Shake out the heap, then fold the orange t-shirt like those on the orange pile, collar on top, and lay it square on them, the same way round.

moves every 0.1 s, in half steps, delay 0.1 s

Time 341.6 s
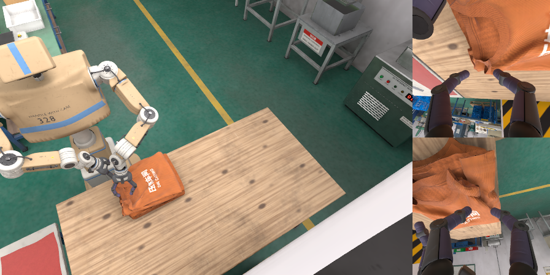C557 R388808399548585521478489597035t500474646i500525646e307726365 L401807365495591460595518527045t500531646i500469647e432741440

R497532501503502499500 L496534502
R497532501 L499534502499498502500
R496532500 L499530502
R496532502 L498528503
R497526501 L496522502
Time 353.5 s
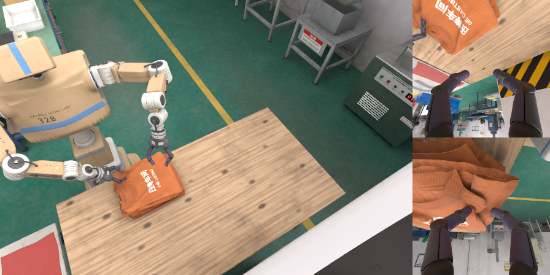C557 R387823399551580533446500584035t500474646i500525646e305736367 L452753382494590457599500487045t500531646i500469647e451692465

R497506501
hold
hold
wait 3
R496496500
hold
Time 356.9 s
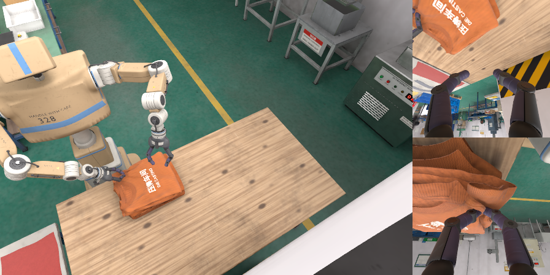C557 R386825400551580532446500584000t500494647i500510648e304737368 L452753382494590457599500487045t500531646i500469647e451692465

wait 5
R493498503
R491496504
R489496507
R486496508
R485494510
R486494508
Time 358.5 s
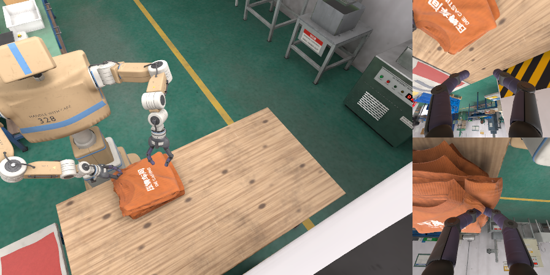C557 R381824403551580532446500584000t500494647i500510648e301737365 L452753382494590457599500487045t500531646i500469647e451692465

R490496505
R493496503
hold
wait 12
R497498501
R500498500
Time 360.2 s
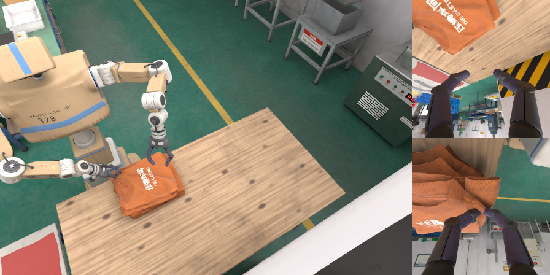C557 R380823404551580532446500584000t500494647i500510648e300737364 L452753382494590457599500487045t500531646i500469647e451692465

R503498499
R503498499
R504500498
R505500499
hold
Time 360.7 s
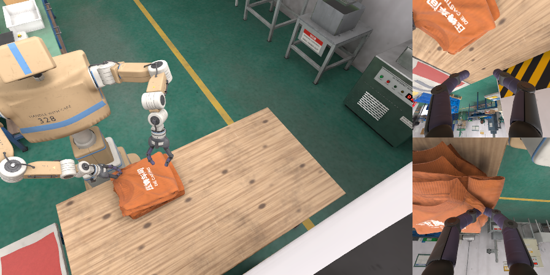C557 R381824403551580532446500584000t500494647i500510648e301737365 L452753382494590457599500487045t500531646i500469647e451692465

R501498498
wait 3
Rt500532478i500456466
Rt500516489i500474483
Rt500495497i500498496
Rt500488499i500508499
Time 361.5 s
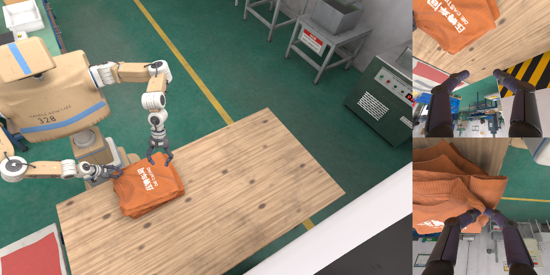C557 R382824403551580532446500584000t500494647i500510648e301737365 L452753382494590457599500487045t500531646i500469647e451692465

Rt500487500i500511500
Rt500489501i500511501
Rt500497501i500505501
Ri500501500
Rt500504499i500494498
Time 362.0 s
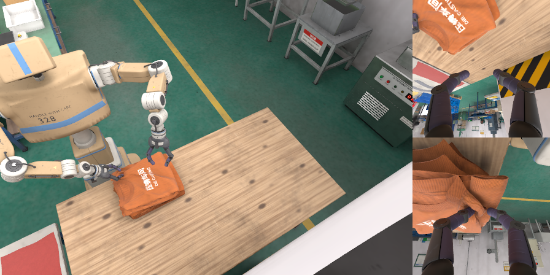C557 R382824403551580532446500584023t500480646i500519646e301737365 L452753382494590457599500487045t500531646i500469647e451692465

Rt500510496i500484494
Rt500512495i500481493
Rt500507497i500488496
R497496501t500501500i500498500
R497492501t500500501i500501501
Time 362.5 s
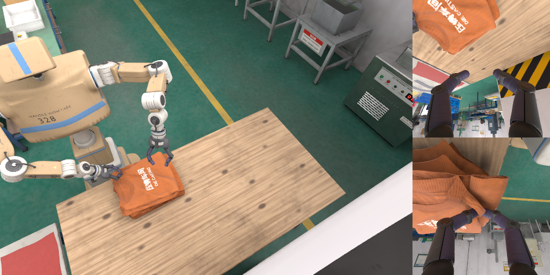C557 R382824403551580532446500584001t500489643i500506642e301737365 L452753382494590457599500487045t500531646i500469647e451692465

R495490501t500499502i500502502
R495490501t500499501i500503502
R496490500t500499501i500503502
R496490500
R496492500t500499501i500502501
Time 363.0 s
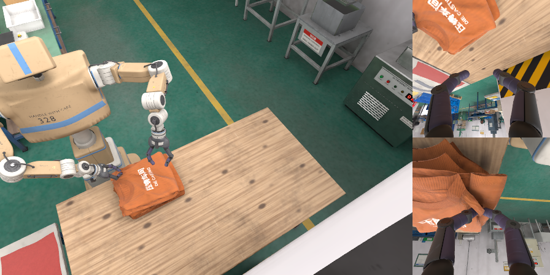C557 R382823403551580532446500584006t500487645i500509645e301736364 L452753382494590457599500487045t500531646i500469647e451692465

hold
hold
hold
R495484501t500498500i500502501e502486497
R491468499t500492500i500509501e502472489
R485450493t500486501i500517501e489466479
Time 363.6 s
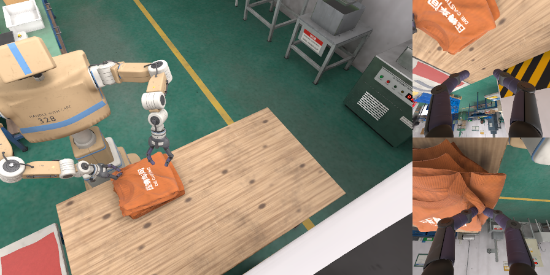C557 R381821403551580532446500584009t500486646i500511646e301735364 L452753382494590457599500487045t500531646i500469647e451692465

R478442489t500485500i500517500e480462474
R470440484502506501500t500490500 L495496501
R464446478501514503500
R460454474498518503500i500503500
R458458470498518503500
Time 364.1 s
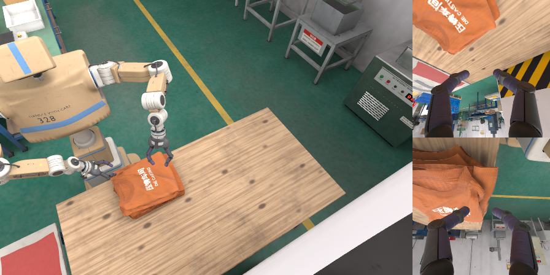C557 R375807399552580530451500587043t500469646i500529646e294725356 L452753382494590457599500487045t500531646i500469647e451692465

R457462467500516504500
R454466463500516504500
R455466462498516503500
R455464462499516502500e458466484
R456464464501516503500
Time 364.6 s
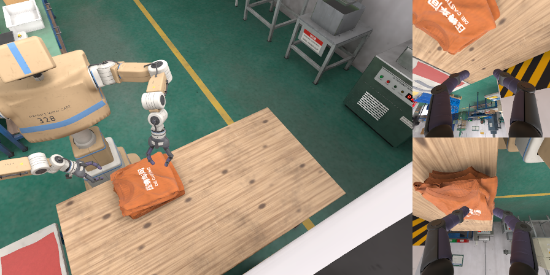C557 R364797389553582519466500594045t500469646i500530646e283717350 L452753382494590457599500487045t500531646i500469647e451692466

R459462464500516504500
R459462464500516504500
R457462463500516504500
R458464461500516504500
R458464461500516504500
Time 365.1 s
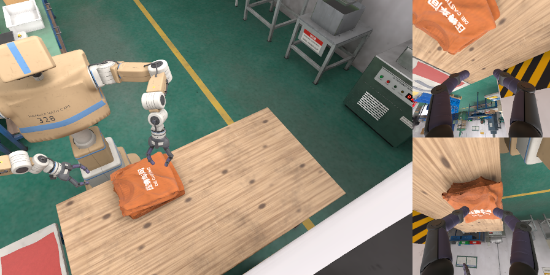C557 R353788379553584511481499598045t500469646i500530646e271708347 L452753382494590457599500487045t500531646i500469647e451692466

R458466461498518503500
R459466459498518503500
R459466459501516503500e457468505
R461468460501514503500
R467474466500512504500
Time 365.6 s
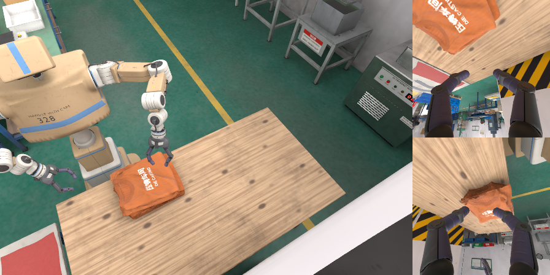C557 R343779367552586502496499600045t500469646i500530646e259700347 L452753382494590457599500487045t500531646i500469647e451692466

R477480477499510502500
R488488488499506502500
R495494497
hold
hold
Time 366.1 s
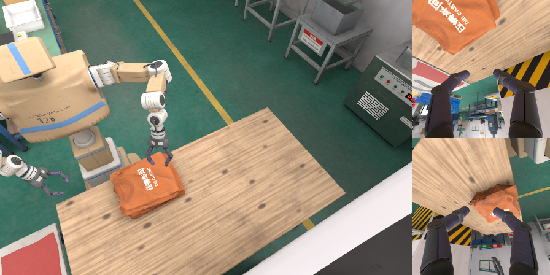C557 R338775361550587498504500600045t500469646i500530646e253696348 L451753382494590457599500487045t500531646i500469647e451692465

hold
hold
hold
R498498503
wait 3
L499514502
L499536502498500503500
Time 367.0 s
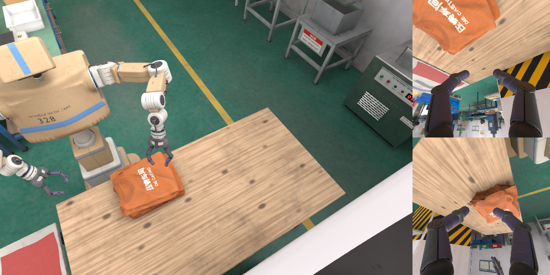C557 R338775361550587498504500600045t500469646i500530646e254696348 L452753382494590457599500487045t500531646i500469647e451692465

L499560502497500505500
L502574501496500507500
L502580501495500509500
L502584501495500509500
L500584500496500507500
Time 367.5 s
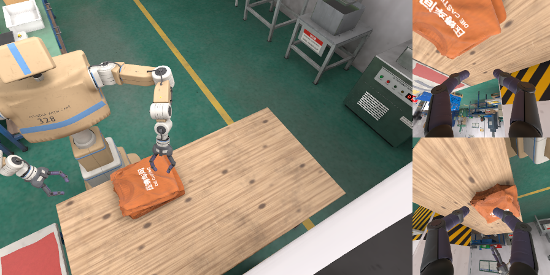C557 R338775361550587498504500600045t500469646i500530646e254696348 L452772382489589455599506487045t500531646i500469647e453702467

L502580501496500507500
L502582501495500509500
L502580501495500509500
L500582500495500509500e494542482
L500578500494500506500
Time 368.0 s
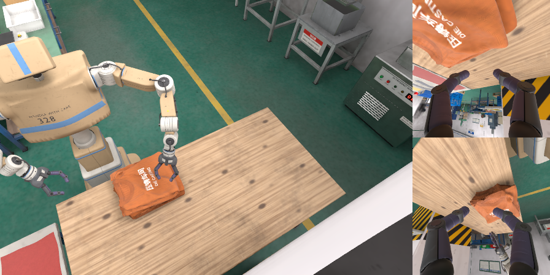C557 R338775361550587498504500600045t500469646i500530646e254696348 L453795381482586452598513486045t500531646i500469647e454715467

L500564500495500504500
L499544502498500503500
L497520501499500502500
hold
hold
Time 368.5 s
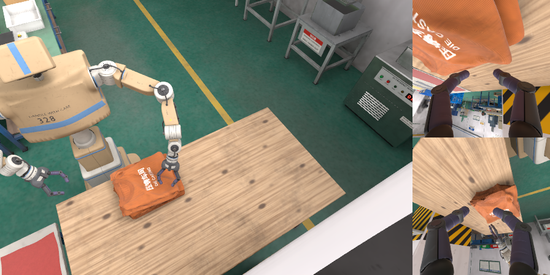C557 R338775361550587498504500600045t500469646i500530646e254696348 L454808381478584450598517486045t500531646i500469647e452723464

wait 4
L497496501
hold
hold
hold
L499500502
L499506502
L496508502
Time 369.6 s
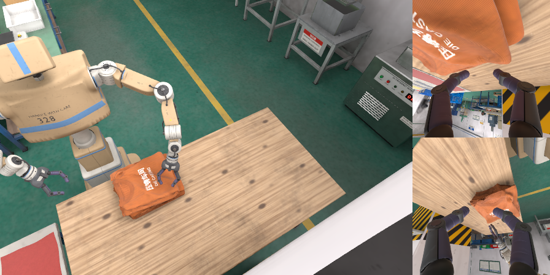C557 R338775361550587498504500600045t500469646i500530646e254696348 L454808381478584450598517486045t500531646i500469647e452723464

L496508502
L497508501
L497510501
L499508502
L499508502
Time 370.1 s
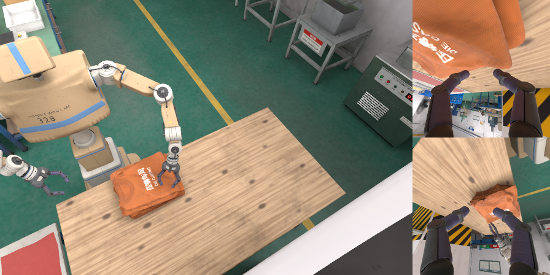C557 R338775361550587498504500600045t500469646i500530646e254696348 L454812381478584450598517486045t500531646i500469647e451725462

L499508502
L499508502497498501500
L499508502
L502506501500500500500
L499506502
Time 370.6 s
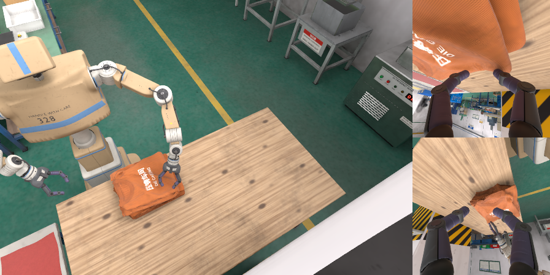C557 R338775361550587498504500600045t500469646i500530646e254696348 L454815380478583449598517486045t500531646i500469647e451727462

L499508502
L499508502
L502508501
L502506501
L501506503
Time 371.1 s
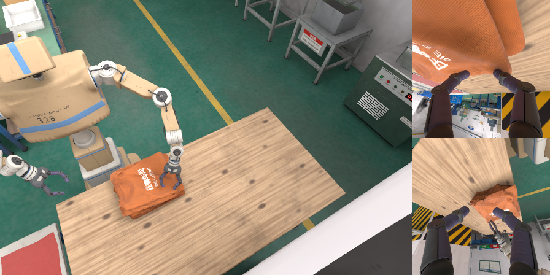C557 R338775361550587498504500600045t500469646i500530646e254696348 L455818380478584450598517486045t500531646i500469647e450729460

L499508502
L500508500
L503506502
L503506502
L503506502
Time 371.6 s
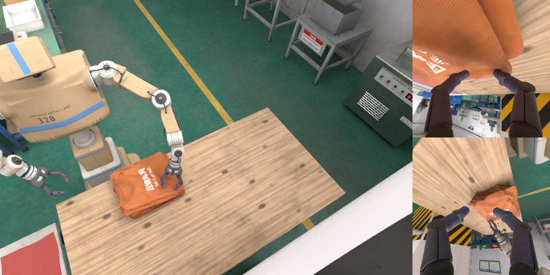C557 R338775361550587498504500600045t500469646i500530646e254696348 L456821380478584450598517486045t500531646i500469647e448731459

L503506502
L506506501
L504506500
L503504502
L505504503
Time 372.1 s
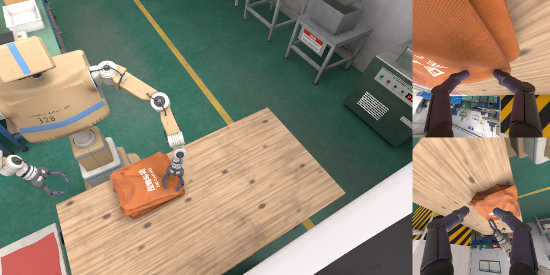C557 R338775361550587498504500600045t500469646i500530646e254696348 L458823380478584450598517486044t500530646i500469647e447733457

L506504501
L506506501t500502501
L496496502t500504501
Lt500506501
Lt500506501
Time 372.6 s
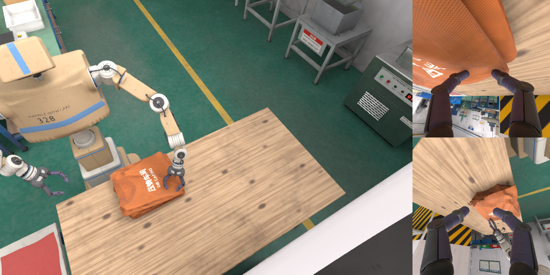C557 R338775361550587498504500600045t500469646i500530646e254696348 L459824380478584450598517486043t500529646i500469647e446733455

Lt500505501
Lt500505501
hold
Lt500505501
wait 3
L498482503
L500464504
L499444506
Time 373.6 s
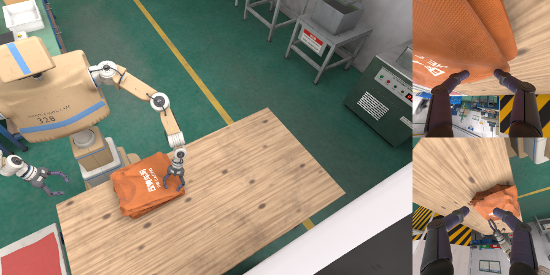C557 R338775361550587498504500600045t500469646i500530646e254696348 L459822380479584450598517486047t500533647i500469647e447732456

L498428511t500499500
L499420513502502497500t500497499
L501420517504506493500
L504424521504508493500
L507424527506508494500t500499500
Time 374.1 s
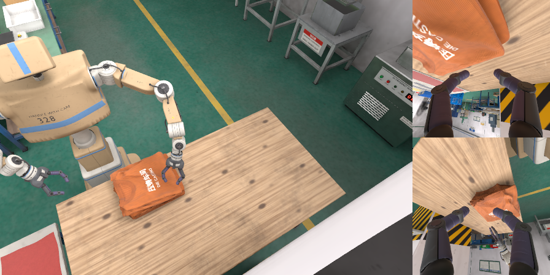C557 R338775361550587498504500600045t500469646i500530646e254696348 L460803383480585451598514484046t500532646i500469647e452721464

L510428534507508492500
L511430537507508492500
L511434539506508494500
L514436546504508493500
L517440550505506491500
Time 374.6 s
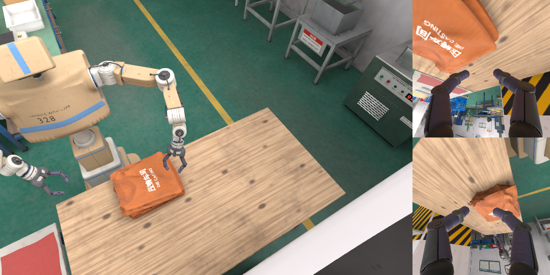C557 R338775361550587498504500600045t500469646i500530646e254696348 L464785393483589457597508478045t500531646i500469647e455710472

L517444550506506494500
L517446553506506494500
L518450555506506494500
L520452556506506494500
L520454556504506493500
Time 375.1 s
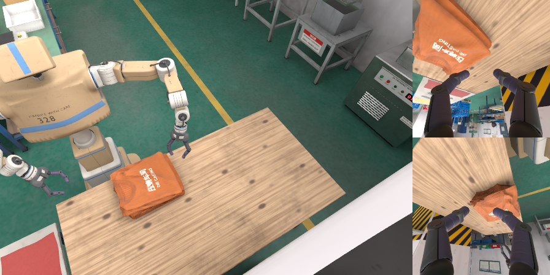C557 R338775361550587498504500600045t500469646i500530646e254696348 L470772407487591461596503474045t500531646i500469647e456703482

L515464549504506493500
L510476534e498486508
L503486518e498488499
hold
hold
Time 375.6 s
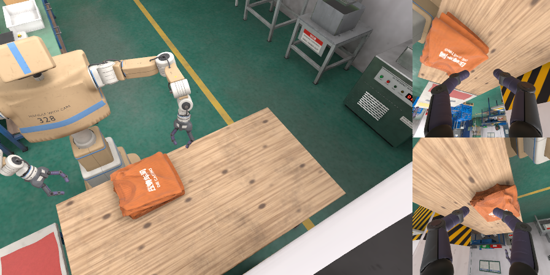C557 R338775361550587498504500600045t500469646i500530646e254696348 L474765416489592464596500470045t500531646i500469647e455700489

hold
hold
hold
hold
hold
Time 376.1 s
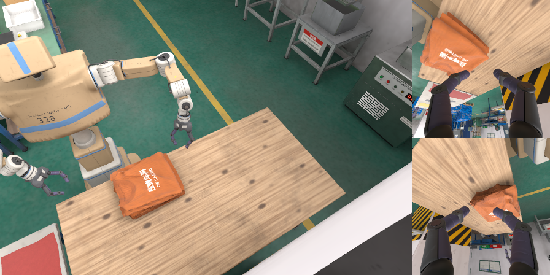C557 R338775361550587498504500600045t500469646i500530646e254696348 L474766416489593464596500470045t500531646i500469647e455699488

hold
hold
hold
hold
hold
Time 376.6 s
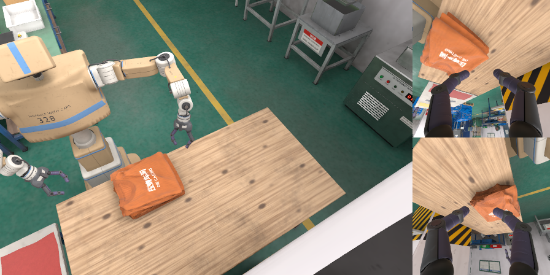C557 R338775361550587498504500600045t500469646i500530646e254696348 L474766416489593464596500470045t500531646i500469647e455699488

done
